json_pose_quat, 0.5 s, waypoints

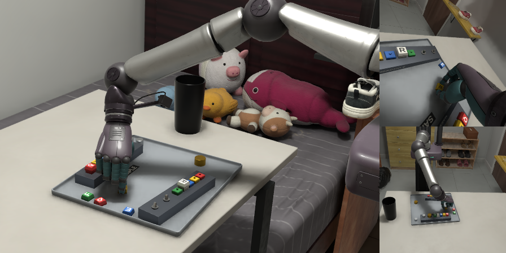R 613 198 25, 0 0 -100, -56 83 0, 6, tips 15 32 124, 15 63 126, 6 43 74, -10 40 66, -21 39 59. Base. Camera -109 1058 675, 49 -77 -41, -83 -56 5
{"arm": {"position": [0.613, 0.198, 0.025], "rotation": [0.000, 0.292, -0.956, -0.001], "gripper": 0.006, "thumb": [0.015, 0.032, 0.124], "index": [0.015, 0.063, 0.126], "middle": [0.006, 0.043, 0.074], "ring": [-0.010, 0.040, 0.066], "little": [-0.021, 0.039, 0.059]}, "base": [0.000, 0.000, 0.000]}

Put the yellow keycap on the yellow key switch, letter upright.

{"arm": {"position": [0.585, 0.172, 0.053], "rotation": [0.003, 0.030, -1.000, -0.002], "gripper": 0.000, "thumb": [0.015, 0.035, 0.123], "index": [0.015, 0.060, 0.125], "middle": [0.006, 0.043, 0.071], "ring": [-0.010, 0.041, 0.063], "little": [-0.021, 0.039, 0.058]}}
